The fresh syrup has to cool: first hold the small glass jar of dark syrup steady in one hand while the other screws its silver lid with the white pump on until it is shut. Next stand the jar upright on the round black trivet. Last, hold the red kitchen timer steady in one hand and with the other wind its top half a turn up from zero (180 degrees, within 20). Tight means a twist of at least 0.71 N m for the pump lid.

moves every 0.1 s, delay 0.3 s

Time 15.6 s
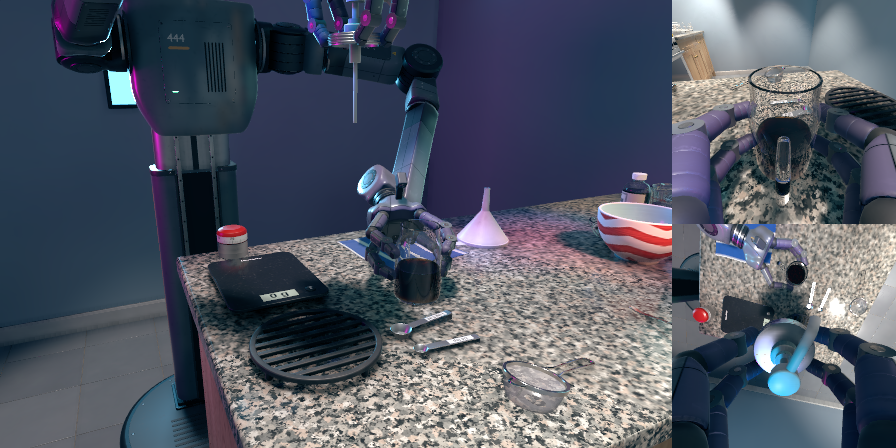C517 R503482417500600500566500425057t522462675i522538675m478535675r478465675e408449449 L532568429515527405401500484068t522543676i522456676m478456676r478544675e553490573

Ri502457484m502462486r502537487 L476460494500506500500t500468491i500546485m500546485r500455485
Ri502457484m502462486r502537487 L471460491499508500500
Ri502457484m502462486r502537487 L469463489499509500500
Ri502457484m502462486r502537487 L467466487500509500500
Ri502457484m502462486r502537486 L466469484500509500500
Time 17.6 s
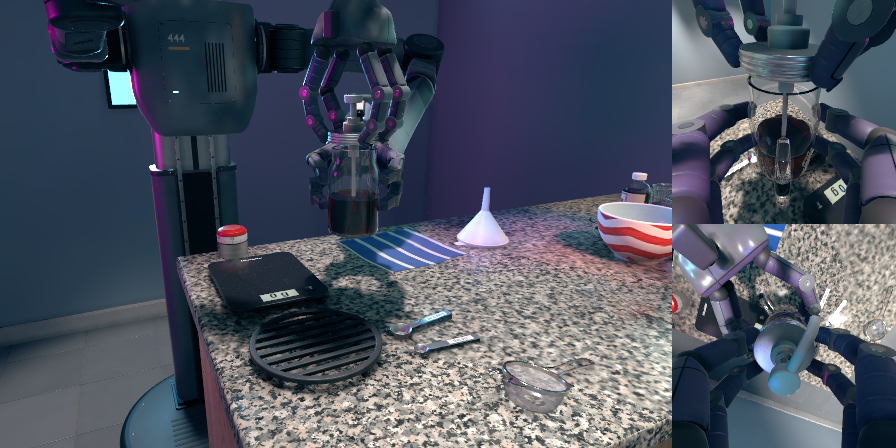C517 R503514417500600501579500438057t523463675i522538675m478535675r478465675e401464441 L504536418490526404401500510068t522543676i522456676m478456676r478544675e554483572

R499500501i503457483m503462486r503537486
R500503501i503457483m503462486r503537486
R500505502i503458484m503462486r503537487
R500505502i503458484m503462486r503537487
R500504501500503500500i503457483m503462486r503537486
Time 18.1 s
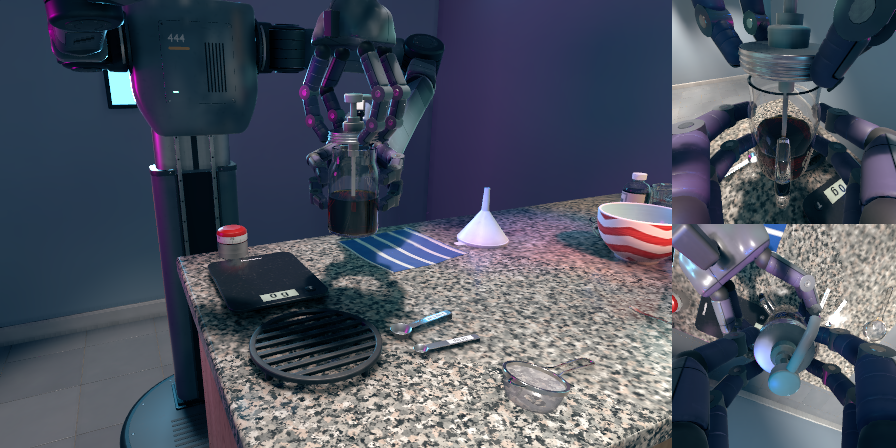C517 R503514417500600500579500439057t523463675i522538675m478535675r478465675e401464441 L504536418490526404401500510068t522543676i522456676m478456676r478544675e554483572

R499501501500515500500i503457483m503462486r503537486
R499500501500527500500i503457483m503462486r503537486
R499500501500533500500i503458484m503462486r503537487
R499501501500535500500i503458484m503462486r503537487
R499501501500535500500i503457483m503462486r503537486
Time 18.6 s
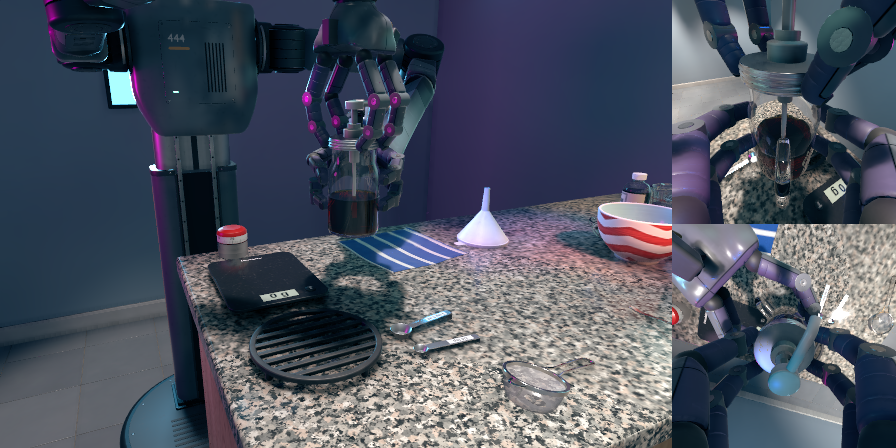C517 R503516418500600500564500423057t523463675i522538675m478535675r478465675e401465441 L504536418490526404401500510068t522543676i522456676m478456676r478544675e554483572

R499501501500534500500i503457483m503462486r503537486
R499501501500534500500i503457483m503462486r503537486
R499500502500534500500i503458484m503462486r503537487
R499501502500534500500i503458484m503462486r503537487
R499502501500534500500i503458484m503462486r503537487
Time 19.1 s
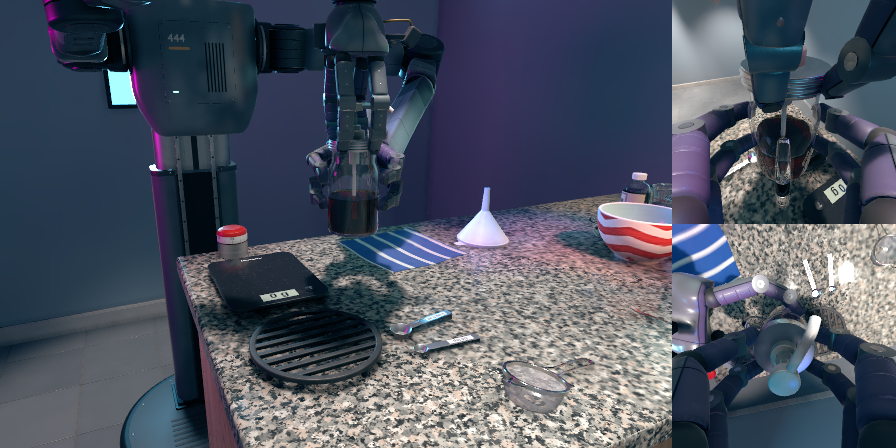C517 R503517418500600500504500400057t523463675i522538675m478535675r478465675e401465440 L504536418490526404401500510068t522543676i522456676m478456676r478544675e554483572

R500502501500534500500i503458484m503462486r503537487
R500501501500534500500i503457483m503462486r503537486
R500501501500535500500i503457483m503462486r503537486
R499501501500535500500i503457483m503462486r503537486
R499501502500534500500i503458484m503462486r503537487
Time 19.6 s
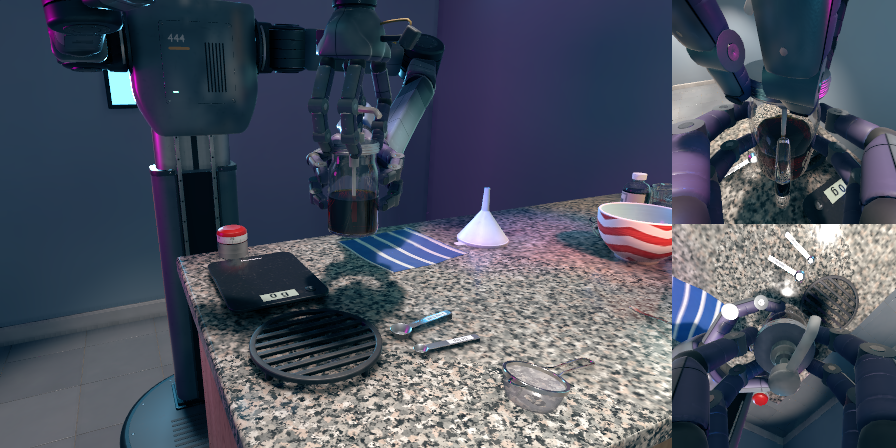C517 R503518418500600500443500418057t523463675i522538675m478535675r478465675e401465440 L504536418490526404401500510068t522543676i522456676m478456676r478544675e554483572

R500501502500534500500i503458484m503462486r503537486
R500501502500534500500i503458484m503462486r503537486 L500498500500500500500
R500501502500534499500i503458484m503462486r503537486
R500501501500534499500i503458484m503462486r503537487
R500501501501535500500i503458484m503462486r503537487
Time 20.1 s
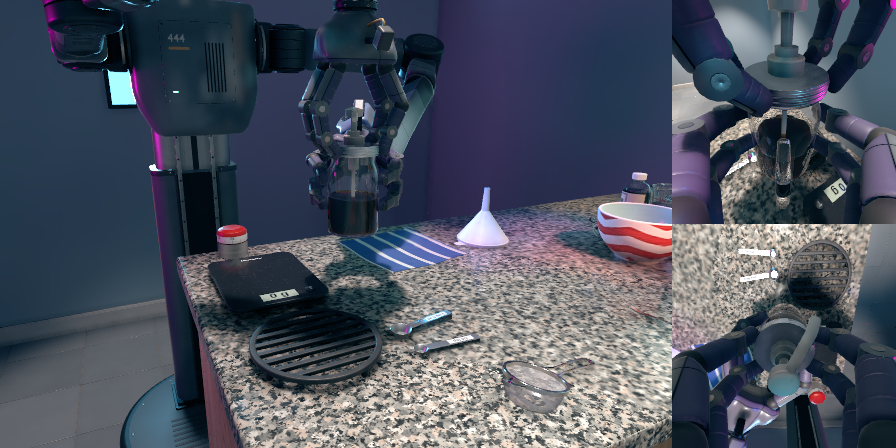C517 R504519418499600500405499470057t523462675i522538675m478535675r478465675e401465441 L504536418490526404401500511068t522543676i522456676m478456675r478544675e554483572

R500501501501535500500i503458484m503462486r503537487
R500502501500534500500i503458484m503462486r503537487
R500502501500534500500i503458484m503462486r503537487
R500501501500534500500i503458484m503462486r503537487
R499501501501535500500i503458484m503462486r503537487
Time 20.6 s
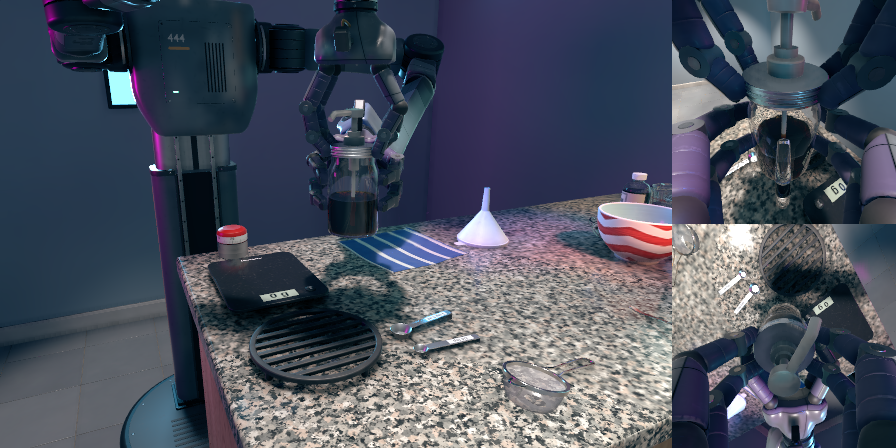C517 R504519418500600500404500528057t523462675i522538675m478535675r478465675e401465441 L504536418490526404401500511068t522543676i522456676m478456675r478544675e554483572

R499502501501535500500i503458484m503462486r503537487
R500502501501534500500i503458484m503462487r503537487
R500502501501534501500i503458484m503462487r503537487
R500502501501535501500i503458484m503462486r503537487
R499502501501535500500i503458484m503462486r503537487
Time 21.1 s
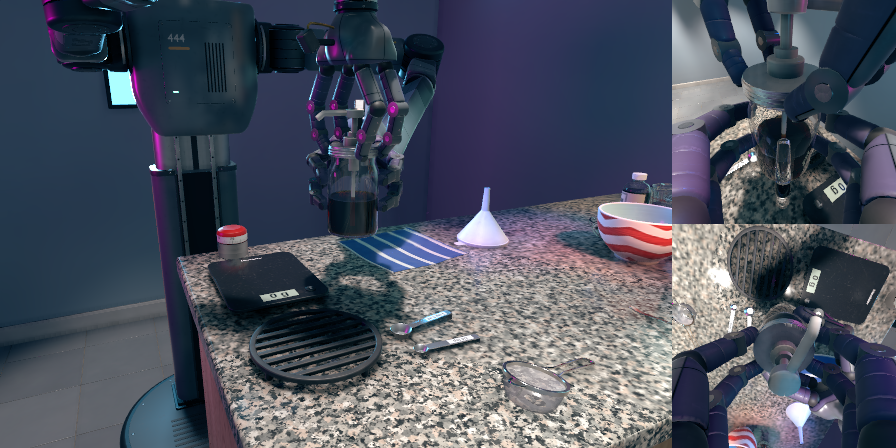C517 R504519418501600500446501584057t523462675i522538675m478535675r478465675e401465440 L504536418490526404401500511068t522543676i522456676m478456675r478544675e554483572

R499502501501533500500i503458484m504462486r504537487
R499502501501529501500i503458484m504462486r504537487
R499502501501525501500i504458484m504462486r504537487
R499502501501523500500i504458484m504462486r504537487
R499502501501522500500i504458484m504462486r504537487
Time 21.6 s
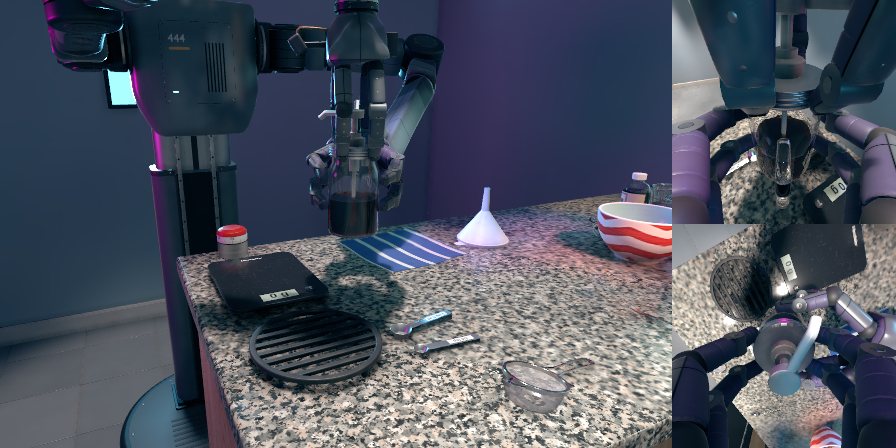C517 R504520418501600499500501600057t523462675i522538675m478535675r478465675e401465441 L504536418490526404401500511068t522543676i522456676m478456675r478544675e554483572

R499502501501522500500i504458484m504462486r504537487
R499502501501522500500i504458484m504462486r504537487
R499502501501522500500i504458484m504462486r504537487
R499502501502523500500i504458484m504462486r504537487
R499502501502523500500i504458484m504462486r504537487
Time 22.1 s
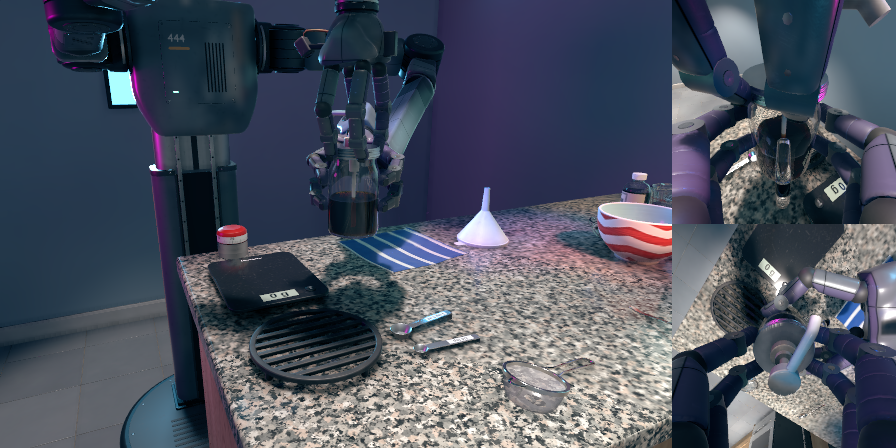C517 R504520417500600499542501591057t523462675i522538675m478535675r478465675e401465441 L504536418490526404401500511068t522543676i522456676m478456675r478544675e554483572

R499502502501522500500i504458484m504462486r504537487
R498501502501522500500i504458484m504462486r504537487
R498502501501522500500i504457483m504462486r504537487
R499502501501522500500i504458483m504462486r504537487
R499502501501522500500i504458484m504462486r504537487
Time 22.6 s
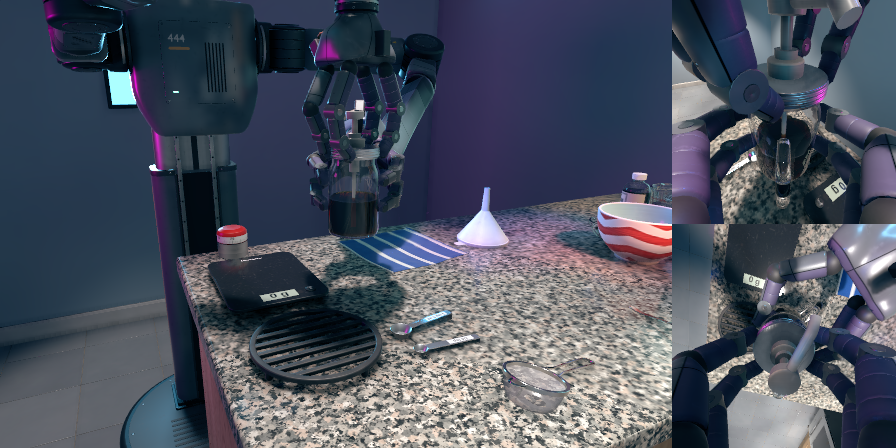C517 R504520417500600499579500562057t523462675i522538675m478535675r478465675e401465441 L504536418490526404401500511068t522543676i522456676m478456675r478544675e554483572

R499502502502522500500i504458484m504462486r504537487
R499502502502523500500i504458484m504462486r504537487
R499502502501523500500i504458483m504462486r504537487
R499501502501522500500i504458483m504462486r504537486
R499501502501520500500i504458484m504462487r504537487
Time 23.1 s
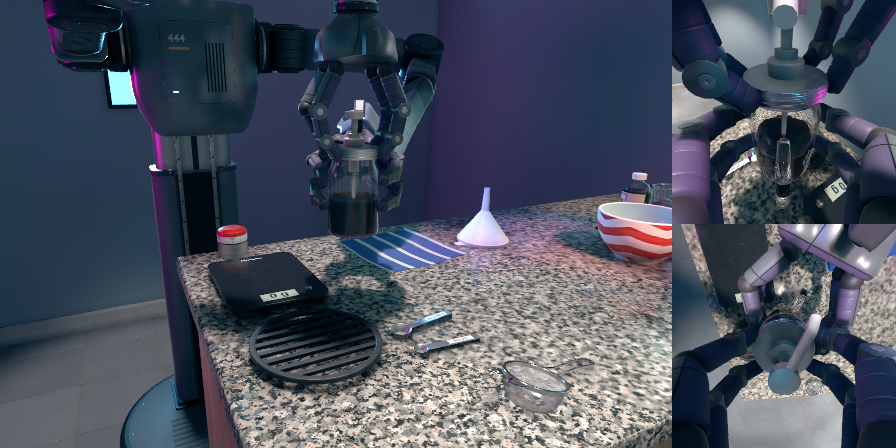C517 R504520417500600499596500528057t523462675i522538675m478535675r478465675e401464441 L504536418490526404401500511068t522543676i522456676m478456675r478544675e554483572

R499502502501518500500i504458484m504462486r504537487
R499502501501511500500i504458484m504462486r504537487
Ri504458484m504462486r504537487
Ri504458484m504462486r504537487
R499502502i504458483m504462486r504537487
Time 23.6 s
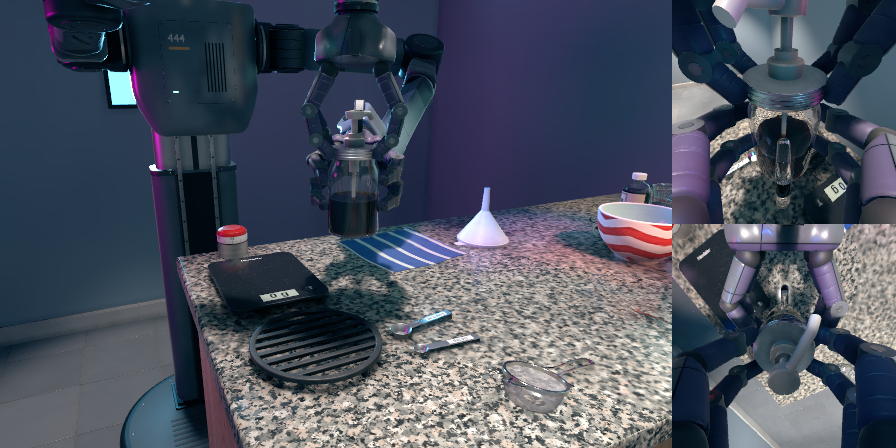C517 R504520417500600499600500491057t523462675i522538675m478535675r478465675e401464441 L504536418490526404401500511068t522543676i522456676m478456675r478544675e554483572

Ri504458483m504462486r504537487
Ri504458483m504462486r504537487
Rt499519495i503471491m503474493r503525493
R499501502t500505499i501493499m501494499r501506499
R499498503t500499500i500501500m500501500r500499500
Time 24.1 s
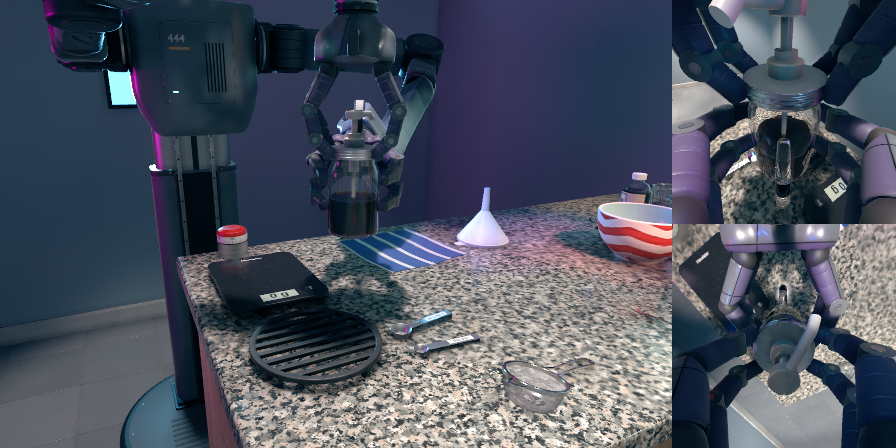C517 R504520417500600499599500489057t523462675i522538675m478535675r478465675e401464441 L504536418490526404401500511068t522543676i522456676m478456675r478544675e554483572

R500488503t500498500i500502500m500502500r500498500
R500475503t500497500i500502500m500502500r500497500
R500459503t500495500i500504500m500506500r500494500
R499455502501495500500t499487500i500513500m500515500r500484500
R499466500500481500500t499488500m500515500r500484500
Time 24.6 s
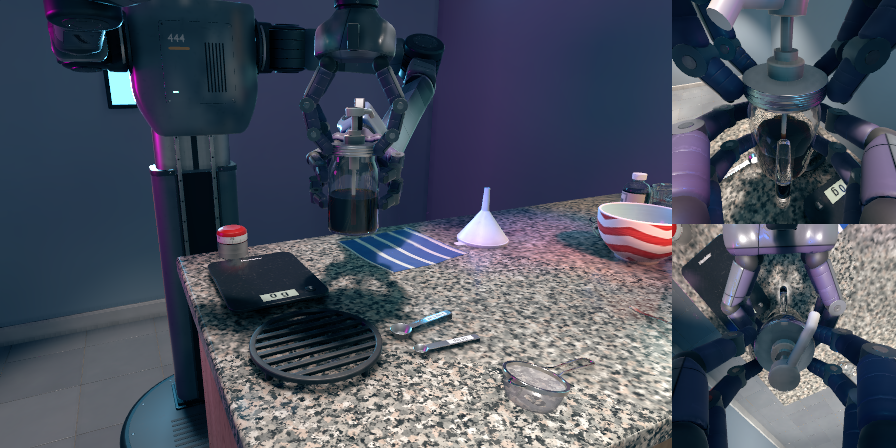C517 R504515418500600500599500489062t523460675i522541676m478539675r478462675e401462441 L504535418490525404401500510068t522543675i522456676m478456675r478544675e554483572

R499480500500466500500t499491500m500511500r500488500
R500490500500456500500
R500496500500452500500
R499498500500450500500
R499498501500450500500
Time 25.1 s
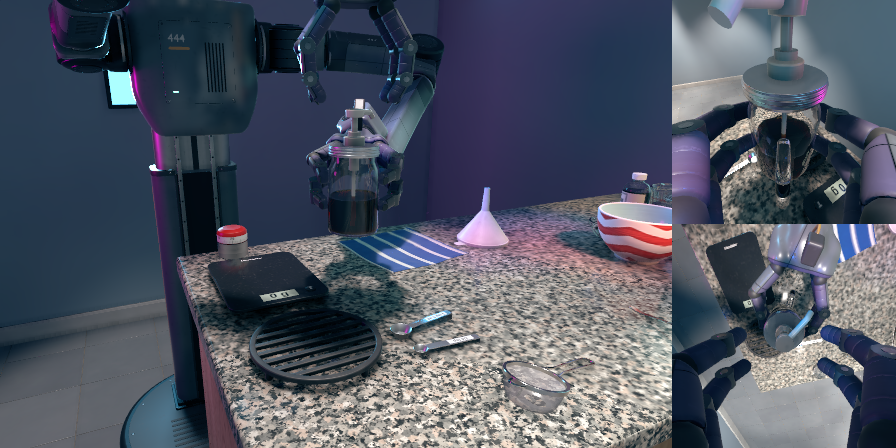C517 R504499418500600500594500534088t522446676i522554676m478554676r478446675e403456444 L504536418490526404401500510068t522543675i522456676m478456675r478544675e554483572

R499498501500450500500
R499498501500450500500
R499499500500449500500
R500500500500449500500
R500501500500450500500
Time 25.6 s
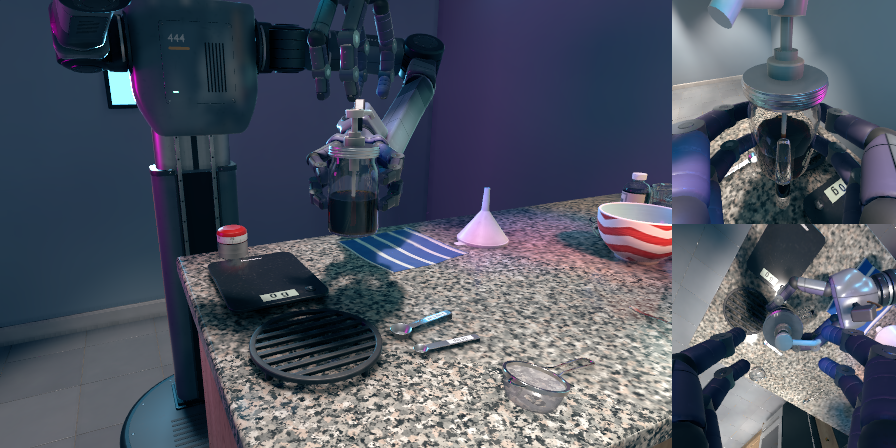C517 R504499418500600500536500593089t522446676i522554676m478554676r478446675e404456444 L504536418490526404401500510068t522543675i522456676m478456675r478544675e554483572

R499501501500450499500
R499501501500450499500
R499501500499450500500
R499501501499450500500
R499505501500453500500t500502500i500498500m500498500r500503500
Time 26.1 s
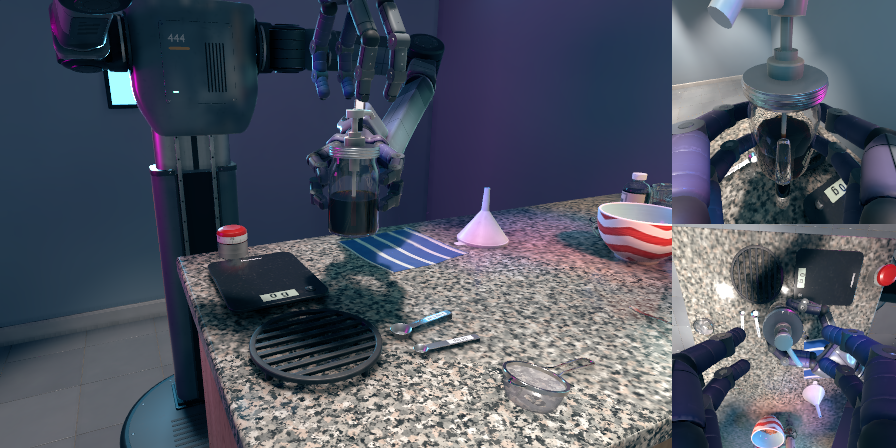C517 R504499418500600501444500583089t522446676i522554676m478554676r478446675e404456444 L504536418490526404401500510068t522543675i522456676m478456675r478544675e554483572

R499516501500463500500t500506500i500492500m500492500r500509500
R500527501500475500500i500495500m500495500r500506500
R500534500500488500500t500505500i500495500m500495500r500505500
R499535500t500507500i500490500m500490500r500510500
R499529500t500501500i500499500m500499500r500501500
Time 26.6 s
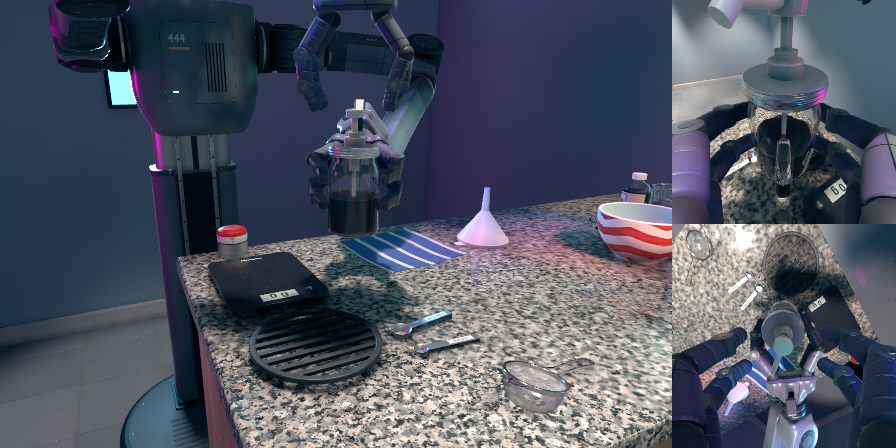C517 R504504418500600500401500517081t522449676i522550676m478550676r478450675e403458443 L504536418490526404401500510068t522543675i522456676m478456675r478544675e554483572

R499520501t500505500i500493500m500493500r500507500
R499510501t500501500i500499500m500499500r500500501
R499503501t500509500i500490500m500490500r500509500
Rt500512500i500488500m500488500r500512500
R500500501t500512500i500488500m500488500r500512500
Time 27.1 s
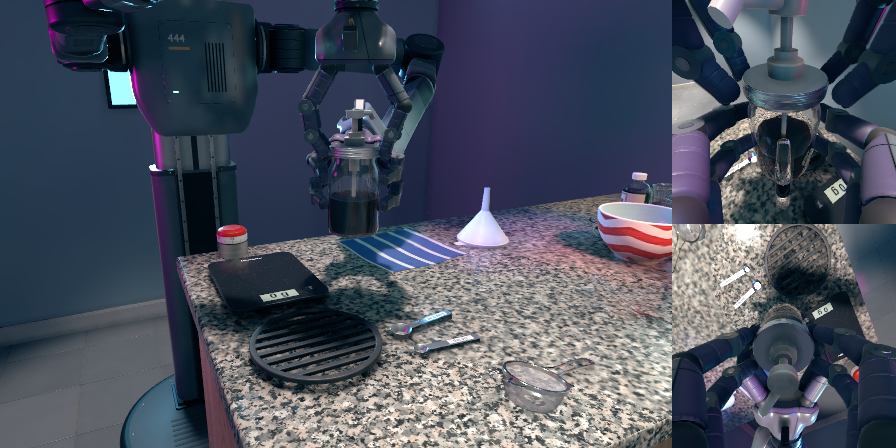C517 R504520418500600500401500510068t522456676i522543676m478543676r478457675e401466441 L504536418490526404401500510068t522543675i522456676m478456675r478544675e554483572

Rt500509498i500485497m500488497r500512497
R499501500t500519494i500469490m500472491r500528491
Rt500529489i500456482m500459483r500540483
Rt500529490i500457483m500461484r500540484
Ri500458484m500462486r500539485
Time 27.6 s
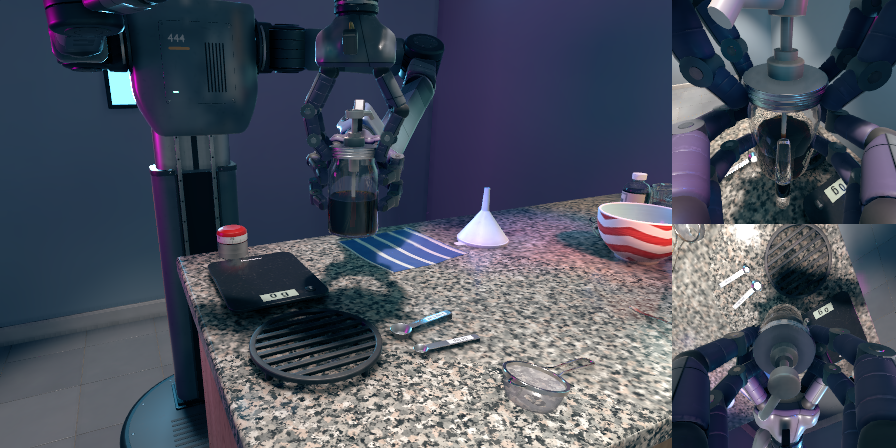C517 R504520418500600500401500511059t522461676i522539677m478537676r478463676e401466441 L504536418490526404401500510068t522543675i522456676m478456675r478544675e554483572

hold
hold
hold
R499499501
hold
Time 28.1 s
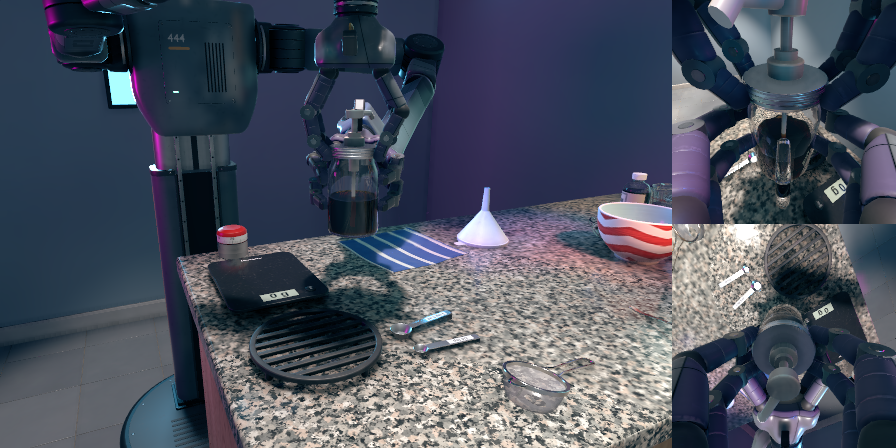C517 R504520418500600500401500510056t523462675i522537676m478535675r478464675e401466440 L504536418490526404401500511068t522543675i522456676m478456675r478544675e554483572

hold
hold
R499500501
R499500501500503500500
R499501501500511500500
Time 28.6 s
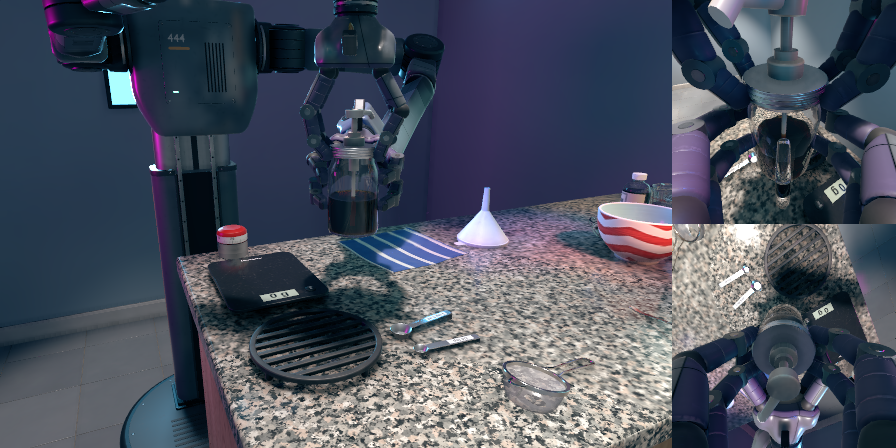C517 R504520418500600500401500510056t523462675i522537676m478535675r478464675e401466440 L504536418490526404401500511068t522543675i522456676m478456675r478544675e554483572

R499501501500519500500
R500501501500522500500
R500501501500523500500
R500501501500523500500
R499501501500523500500
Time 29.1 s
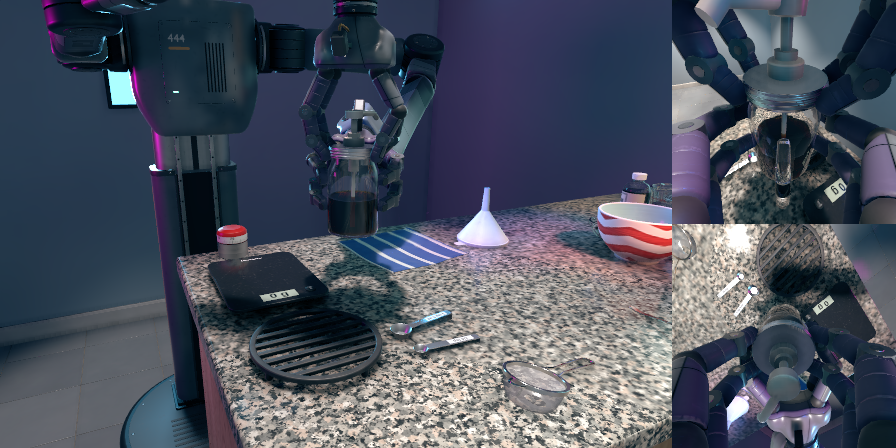C517 R504521418500600500404500530056t523462675i522537676m478535675r478464675e401466440 L504536418490526404401500511068t522543675i522456676m478456675r478544675e554483572

R499502501501523500500
R499499501500499500500 L499498501500500500500
hold
hold
L499499501
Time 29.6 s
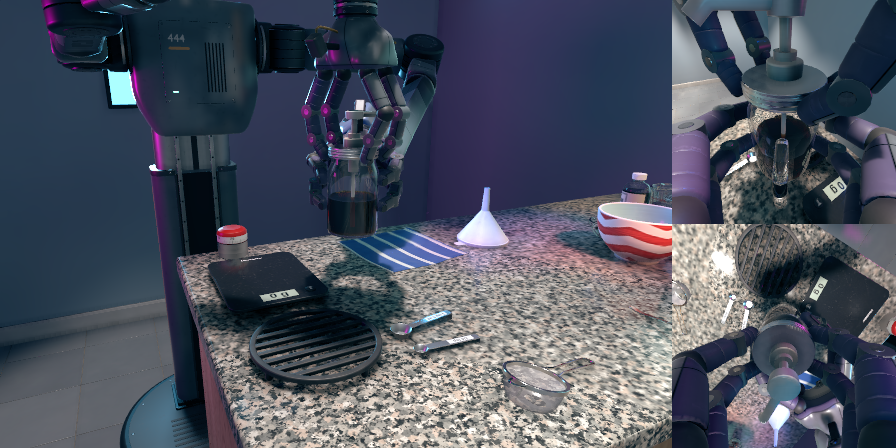C517 R504521418500600500418500558056t523463675i522537676m478535675r478464675e400466440 L503536418487526404401500513068t522543675i522456676m478456676r478544675e554483572

R499500500
hold
hold
R499499501500504500500i501458484m501463486r501539486
R499499501500510500500i501458484m501463486r501539486
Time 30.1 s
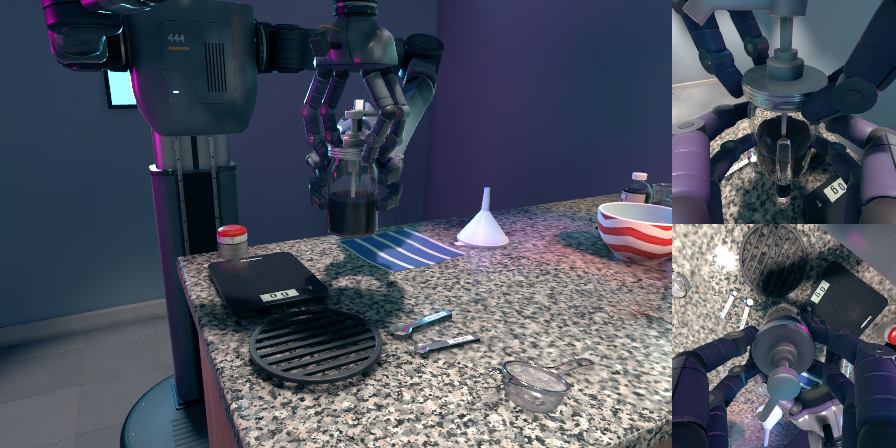C517 R504521418500600499417500556056t524463675i522537676m478535675r478464675e400466440 L503536418490526404401500511068t522543675i522456676m478456675r478544675e554483572

R499499500500512500500i501459484m501462486r501539485
R500499500500512500500i501459484m502462486r502539485
R500500500500509500500i502459484m502462486r502539485 L501499500500498500500
Ri502459484m502462486r502538485 L501499500500496500500
Ri502459484m502462486r502539485
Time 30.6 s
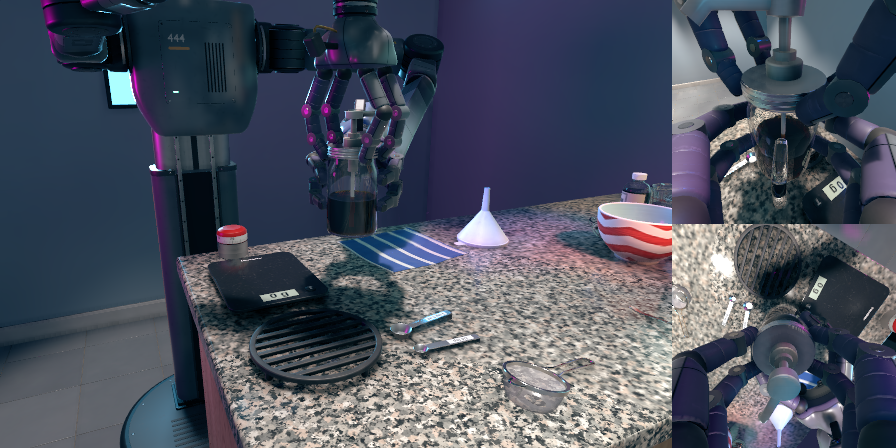C517 R504521418500600500425500567056t523462675i522537675m478535675r478464675e401466440 L503536418487526404401500514068t522542675i522455676m478455676r478543675e554483572

R499499501i502459484m502462486r502539485 L500498501
Ri502459484m502462486r502538485 L500498501499495500500
Ri502459484m502462486r502538485
Ri502459484m502462486r502538485
Ri502459484m502462486r502538485 L500498500500496500500
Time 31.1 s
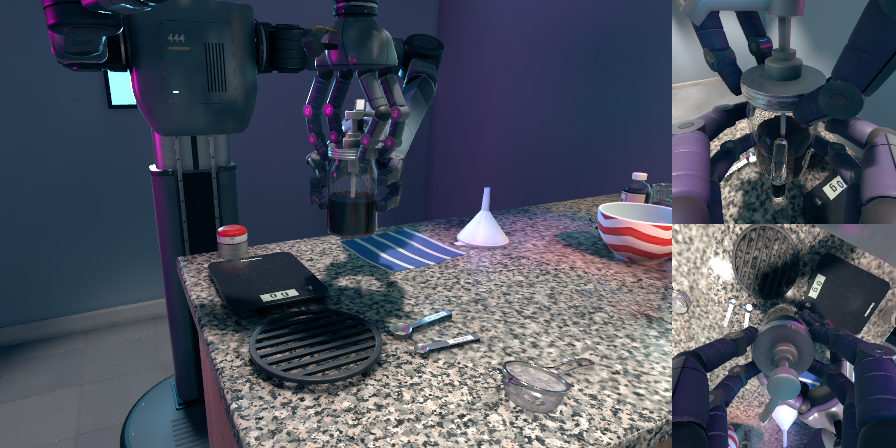C517 R504521418500600500426500568056t523462675i522537675m478535675r478464675e401466440 L503536418487527404401500513068t522542675i522455676m478455676r478543675e554483572

Ri502459484m502462486r502538486
Ri502459484m502462486r502538486
Ri502459484m502462486r502538486
Ri502459484m502462486r502538486
Ri502459484m502462486r502538486
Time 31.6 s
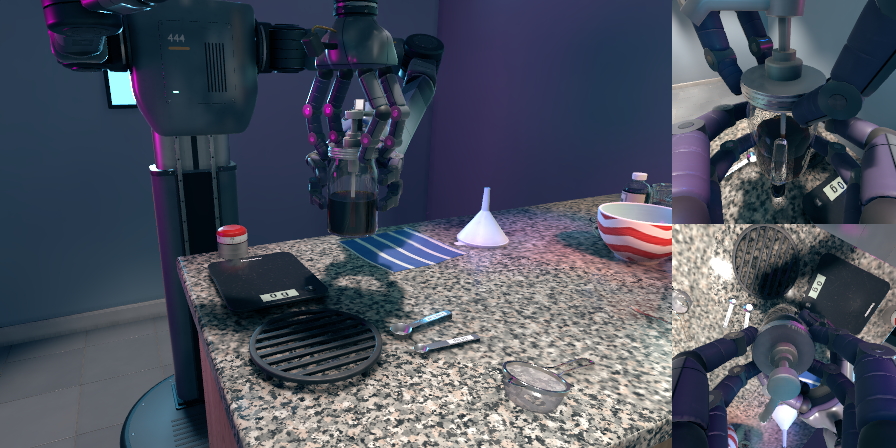C517 R504521418500600499426500567056t523462675i522537675m478535675r478464675e400466440 L503536418488526404401500512068t522542675i522455676m478455676r478543675e554483572

Ri502459484m502462486r502538486
Ri502459484m502462486r502538486
Ri502459484m502462486r502538486
Ri502459484m502462486r502538486
Ri502459484m502462486r502538486
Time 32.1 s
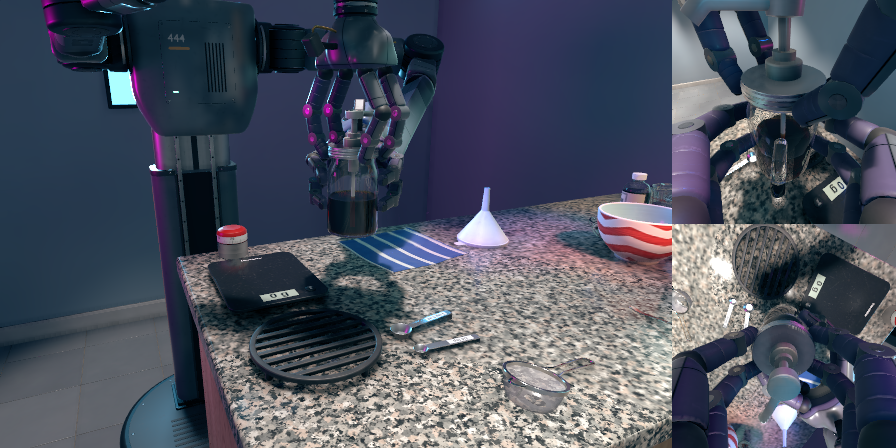C517 R504521418500600499426500567056t523462675i522537675m478535675r478464675e400466440 L503536418488526404401500512068t522542675i522455676m478455676r478543675e554483572

Ri502459484m502462486r502538486
Ri502459484m502462486r502538486
Ri502459484m502462486r502538486
Rt499527492i503459484m503462486r503538486
Ri503459484m503462486r503538486
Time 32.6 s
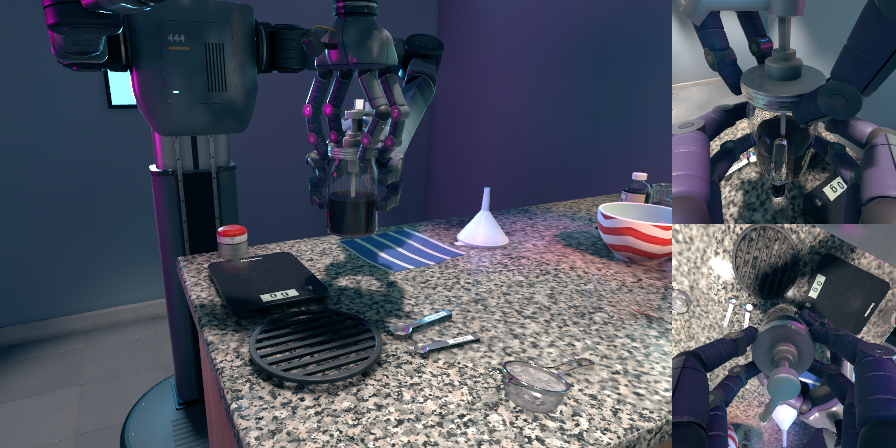C517 R504521418500600499426500567056t523462675i522537675m478535675r478464675e400466440 L503536418488526404401500512068t522542675i522455676m478455676r478543675e554483572

Ri503459484m503462486r503538486
Ri503459484m503462486r503538486
Ri503459484m503462486r503538486
Ri503459484m503462486r503538486
Ri503459484m503462486r503538486
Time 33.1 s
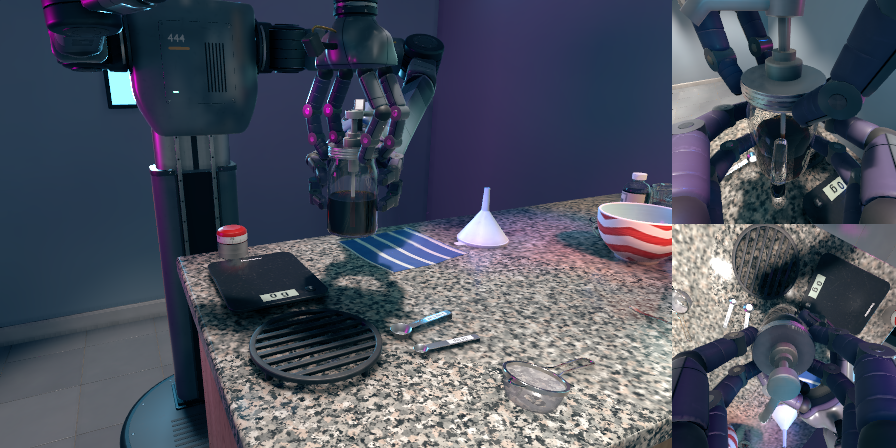C517 R504521418500600499426500567056t523462675i522537675m478535675r478464675e400466440 L503536418488526404401500512068t522542675i522455676m478455676r478543675e554483572

Ri503459484m503462486r503538486
Ri503459484m503462486r503538486
Ri503459484m503462486r503538486
Ri503459484m503462486r503538486
Ri503459484m503462486r503538486
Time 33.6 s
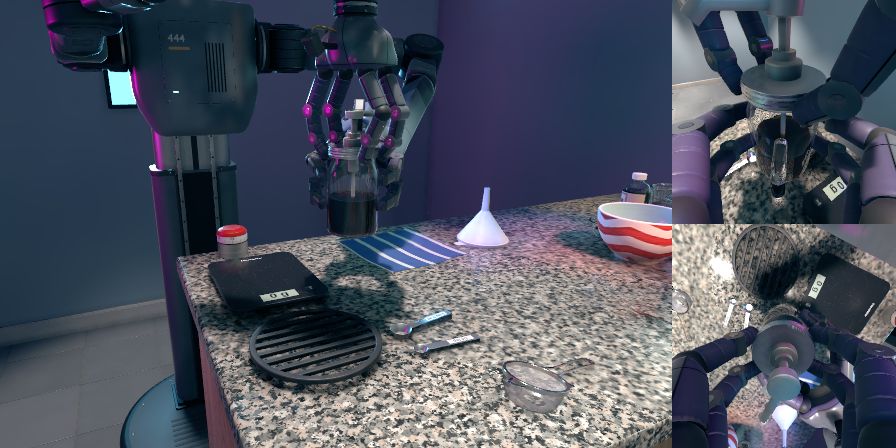C517 R504521418500600499426500567056t523462675i522537675m478535675r478464675e400466440 L503536418488526404401500512068t522542675i522455676m478455676r478543675e554483572

Ri503459484m503462486r503538486
Ri503459484m503462486r503538486
Ri503459484m503462486r503538486
Ri503459484m503462486r503538486
Ri503459484m503462486r503538486
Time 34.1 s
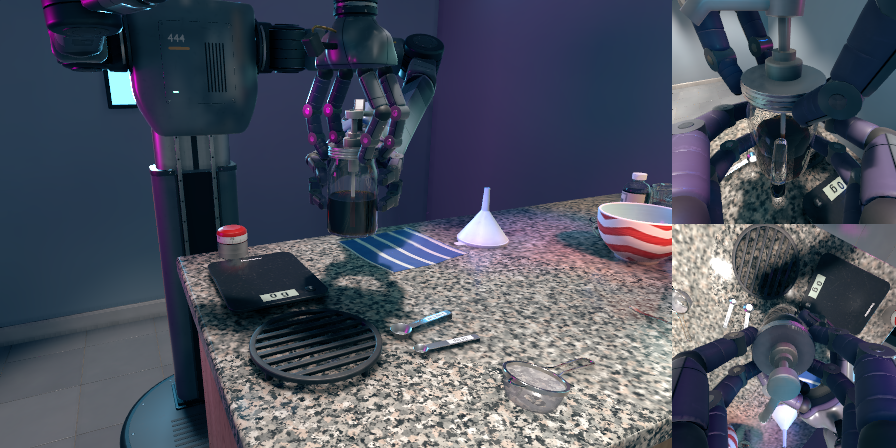C517 R504521418500600499426500567056t523462675i522537675m478535675r478464675e400466440 L503536418488526404401500512068t522542675i522455676m478455676r478543675e554483572

Ri503459484m503462486r503538486
Ri503459484m503462486r503538486
Ri503459484m503462486r503538486
Ri503459484m503462486r503538486
Ri503459484m503462486r503538486
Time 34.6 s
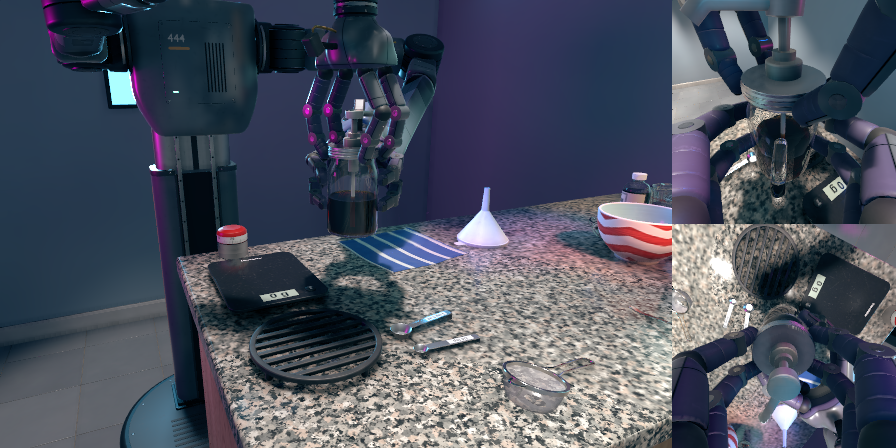C517 R504521418500600499426500567056t523462675i522537675m478535675r478464675e400466440 L503536418488526404401500512068t522542675i522455676m478455676r478543675e554483572

Ri503459484m503462486r503538486
Ri503459484m503462486r503538486
Ri503459484m503462486r503538486
Rt498527491i503459484m504462486r504538486
Ri503459484m504462486r504538486
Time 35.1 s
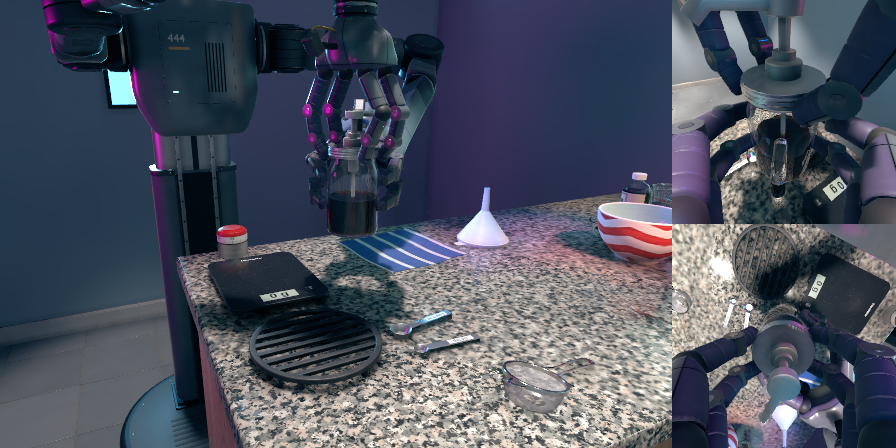C517 R504521418500600499426500567056t523462675i522537675m478535675r478464675e400466440 L503536418488526404401500512068t522542675i522455676m478455676r478543675e554483572

Ri504459484m504462486r504538486
Ri504459484m504462486r504538486
Ri504459484m504462486r504538486
Ri504459484m504462486r504538486
Ri504459484m504462486r504538486
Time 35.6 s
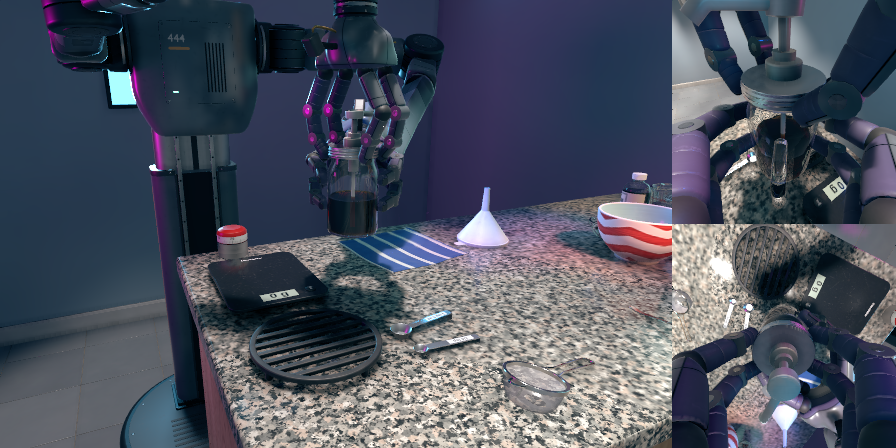C517 R504521418500600499426500568056t522462675i522537675m478535675r478464675e400466440 L503536418488526404401500512068t522542675i522455676m478455676r478543675e554483572

Ri504459484m504462486r504538486
Ri504459484m504462486r504538486
Ri504459484m504462486r504538486
Ri504459484m504462486r504538486
Ri504459484m504462486r504538486
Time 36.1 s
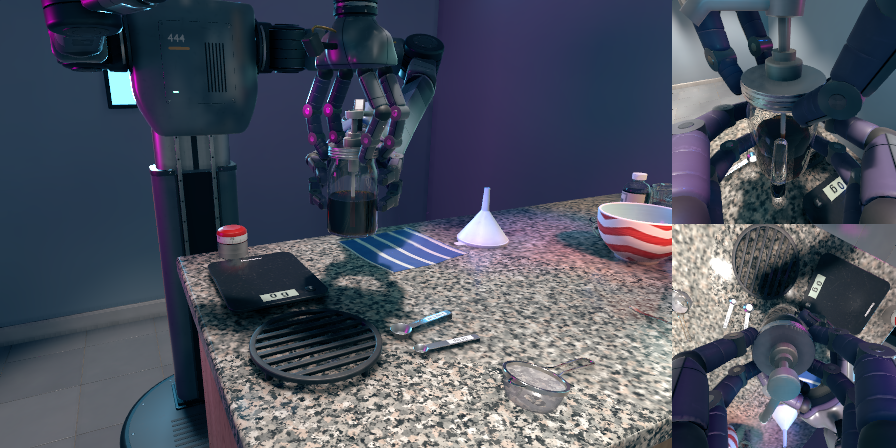C517 R504521418500600499426500568056t522462675i522537675m478535675r478464675e400466440 L503536418488526404401500512068t522542675i522455676m478455676r478543675e554483572

Ri504459484m504462486r504538486
Ri503459484m504462486r504538486
Ri503459483m504462486r504538486
Ri503459483m504462486r504538486
Ri503459484m504463486r504538486
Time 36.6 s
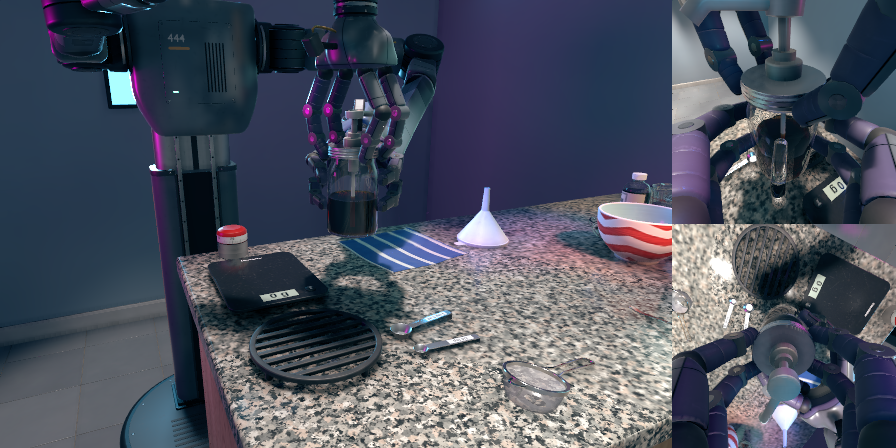C517 R504521418500600499426500568056t522462675i522537675m478535675r478464675e400466440 L503536418488526404401500512068t522542675i522455676m478455676r478543675e554483572

Ri503459484m504463486r504538486
Ri503459484m504463486r504538486
Ri503459484m504463486r504538486
Ri503459484m504463486r504538486
Ri503459484m504463486r504538486
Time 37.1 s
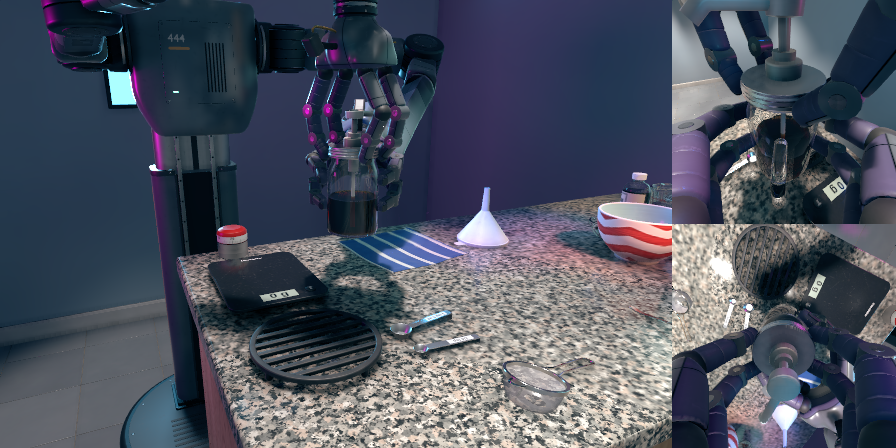C517 R504521418500600499426500568056t522462675i522537675m478535675r478464675e400466440 L503536418488526404401500512068t522542675i522455676m478455676r478543675e554483572

Ri503459484m504463486r504538486
Ri503459484m504463486r504538486
Ri503459484m504463486r504538486
Ri503459484m504463486r504538486
Ri503459484m504463486r504538486
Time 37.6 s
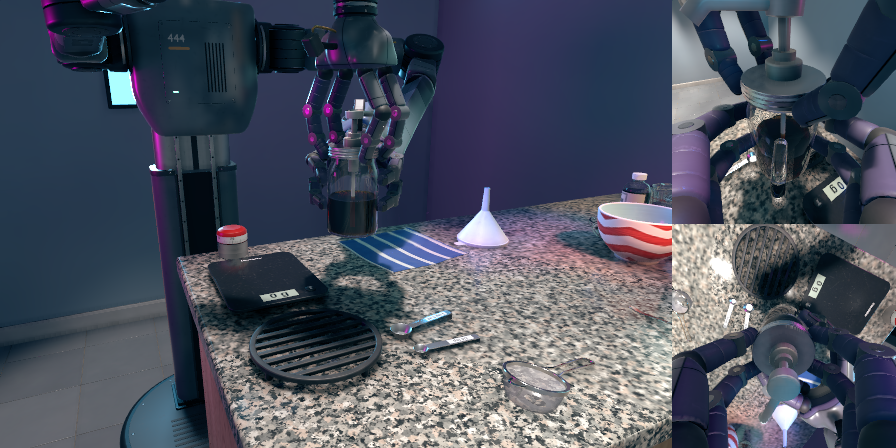C517 R504521418500600499426500568056t522462675i522537675m478535675r478464675e400466440 L503536418488526404401500512068t522542675i522455676m478455676r478543675e554483572

Ri503459484m503463486r503538486
Ri503459484m503463486r503538486
Ri503459484m503463486r503538486
Ri503459484m503463486r503538486
Ri503459484m503463486r503538486
